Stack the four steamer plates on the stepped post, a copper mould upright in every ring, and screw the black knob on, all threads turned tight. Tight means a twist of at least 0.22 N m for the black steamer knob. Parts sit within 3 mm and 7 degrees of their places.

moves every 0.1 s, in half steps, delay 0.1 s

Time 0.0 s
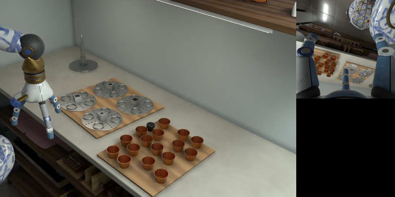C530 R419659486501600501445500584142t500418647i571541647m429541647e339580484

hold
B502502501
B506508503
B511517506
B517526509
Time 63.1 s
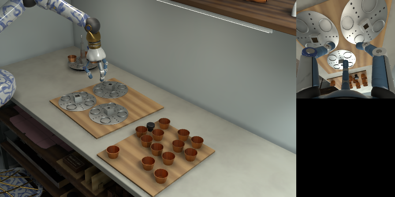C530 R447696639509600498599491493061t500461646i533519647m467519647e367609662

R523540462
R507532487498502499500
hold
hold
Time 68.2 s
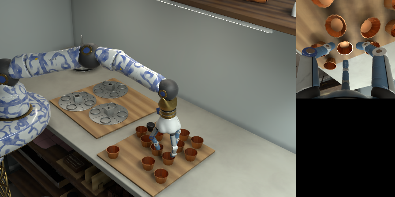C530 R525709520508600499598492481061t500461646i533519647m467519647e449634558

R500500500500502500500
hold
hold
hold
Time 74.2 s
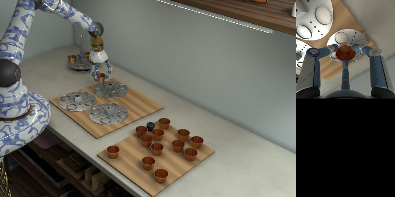C530 R444704661504600507553492584042t500470646i525514646m475514646e379601623

R445500596503478500500
R444500598503476500500
R442500597502476501500i489493496
R444502598500476500500e486544529
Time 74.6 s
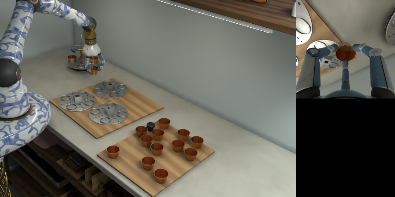C530 R432704681503600508538492592042t500470646i525514646m475514646e375606628

R444502598500476500500e487552532
R443500599503476500500
R444500598503476500500
R448504593502476501500
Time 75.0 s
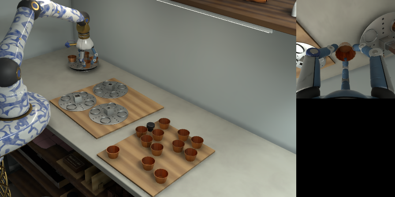C530 R421704699502600507523493597042t500470646i525514646m475514646e373617634

R452510586502478501500
R471522558
R486530527503494500500
R497522508
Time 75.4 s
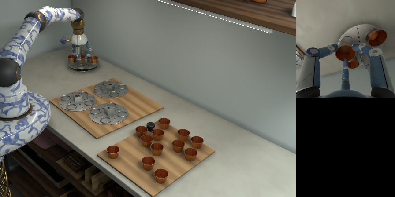C530 R410706718501600507507493599042t500470646i525514646m475514646e377632640

hold
R501500498502500501500
hold
R500500500
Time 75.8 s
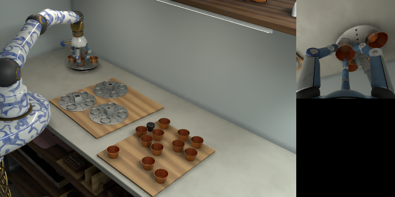C530 R410709719501600508506492599042t500470646i525514646m475514646e377634640

R500502500
R500510500
R501518498
R503520500499500502500i490492496
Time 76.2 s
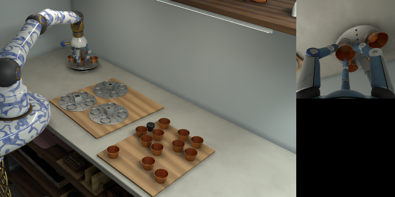C530 R410710719500600509506491599042t500470646i525514646m475514646e377634640

R502518501497500500500
R500510500
R500504500
hold
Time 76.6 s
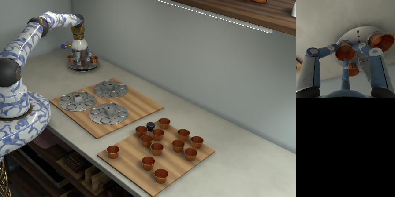C530 R410714719500600507506493600042t500470646i525513646m475514646e378637641

hold
Rt500508498i492495497m508494497
Rt500503499i497498499m503498499
Rt500499500i501500500m499500500
Rt500499500i501501500m499501500
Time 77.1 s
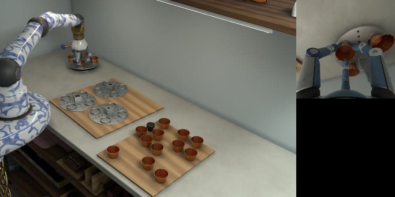C530 R410714719500600507506493600043t500469646i526513646m475514646e378637641

Rt500498500i502501500m499501500
Rt500498500i502501500m498501500
Rt500496500i504502500m495503500
Ri504503500
hold
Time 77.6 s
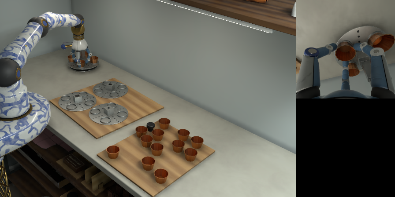C530 R410714719500600507506493600050t500466646i529515646m472516646e378637641

Rm498501500
R498496499
R501478496500498500500
R502462487502498501500i500501500
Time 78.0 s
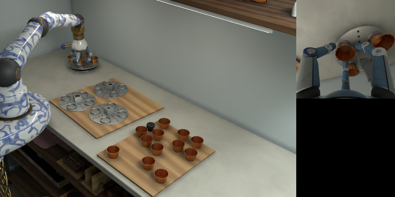C530 R410714719500600507506493600057t500464646i532518646m469518646e378637641

R508466459506494502500
R510482428509488501500e457396467
R512492402510484503500
R514494392512482504500
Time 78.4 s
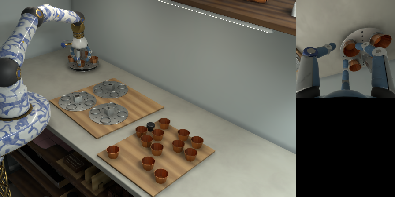C530 R411708712499599512502488599057t500464646i532518646m468518646e373622637

R516496386512482504500
R517496381513482502500
R513496383513482502500
R514494385512480504500e535434431
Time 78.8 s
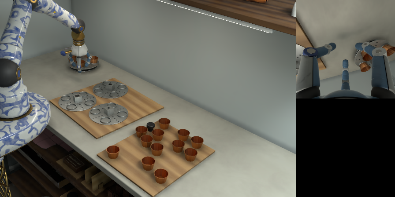C530 R414707689495597522489478597057t500464646i532518646m468518646e374601624

R516494386512480504500e540446430
R516496386512482504500
R516496386512482504500
R518496387511482505500
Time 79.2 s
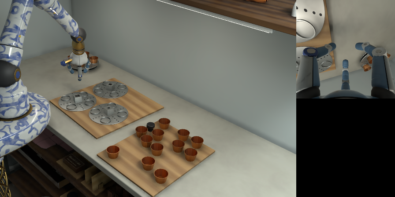C530 R417706665490595531477468592057t500464646i532518646m468518646e383588608

R518496387511482505500
R517496389514482505500
R515498390514482505500
R516498393512482504500e529492459
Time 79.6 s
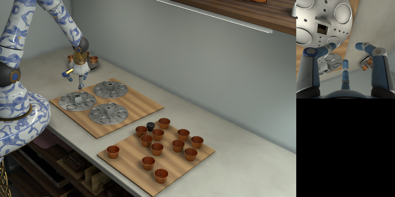C530 R420705642484591538466458584057t500464646i532519646m468518646e391581593

R513508418509486504500
R508522451505492504500
R505524479
R502512494500498500500
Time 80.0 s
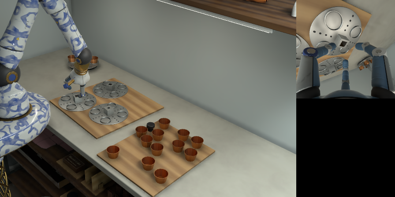C530 R422707625478587543459451577057t500464646i532519646m468518646e398581587

hold
hold
R502500501t500501500i499499500m501500500
Rt500503502
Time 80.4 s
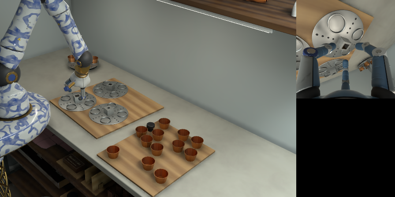C530 R422709624478587543459451577057t500464646i532519646m468518646e399582588

hold
Rt500504501
Rt500506500
Rt500506500
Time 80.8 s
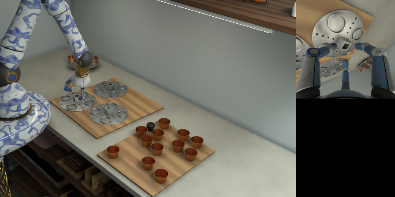C530 R422709624478587543459451577054t500467648i531518646m469518646e399582588

Rt500506500
Rt500507499
Rt500507499
Rt500507499
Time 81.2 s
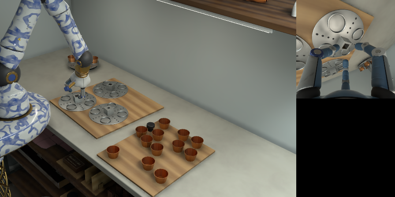C530 R422709624478587543459451577048t500475648i531518646m469518646e399582588

Rt500505499
hold
hold
R500514500t500501500
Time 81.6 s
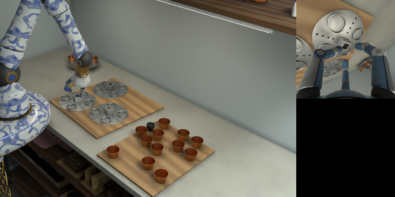C530 R422709624478587543459451577044t500482646i531518646m469518646e399582588

R499530502
R500538503
R499538504
R496530505
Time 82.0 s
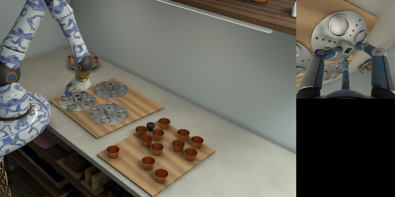C530 R422715625478587543459451577043t500483646i531518646m469518646e403585591

R494522508
R495512506
hold
hold
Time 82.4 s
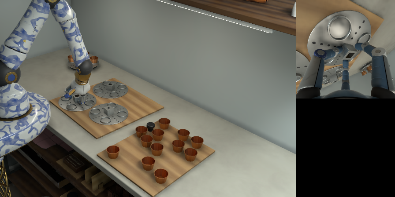C530 R422719626478587543459452577043t500483646i531518646m469518646e407588593

hold
Rt500501500i496498500m504497500
Ri491495500m509495500
Rt500500501i490494500m510494500
Rt500499500i490494500m510494500
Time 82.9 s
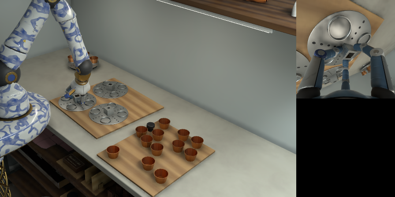C530 R422719626478587543459452577035t500483647i526515646m474515647e407588593

Ri496498500m508496500
Rt500512494i487493494m513493494
Rt500523488i474486484m526486484
Rt500528482i465481474m535481473
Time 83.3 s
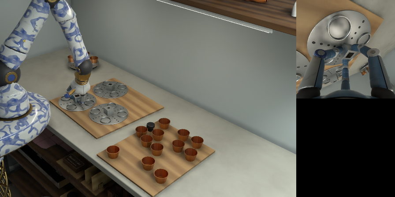C530 R422719626478587543459451577028t500485646i523512647m478512647e407588593

R500488500t500521487i469484480m530485480
R499466502t500518489i466485478m533486478
R496448522500508500500t500519488i465484476m535485476
R493442554500522500500i464485476m535486476
